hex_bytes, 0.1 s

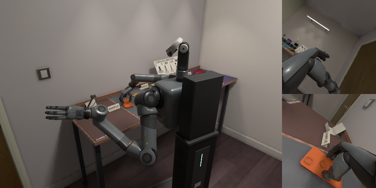R -140 765 1530, -1 100 0, -94 -1 -35, 47, tips 17 16 123, 26 78 125, 6 80 124, -13 40 66. L -434 470 858, -99 2 16, 16 42 90, 96, tips 17 13 122, 29 -106 123, 6 -107 125, -18 -107 121. Base. Camera 793, -1 41 91, 100 1 0

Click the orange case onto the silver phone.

8007FD826800800800809800800800800800800800800800800800800800800800800800800000800800800800800800800800800800800800800800800
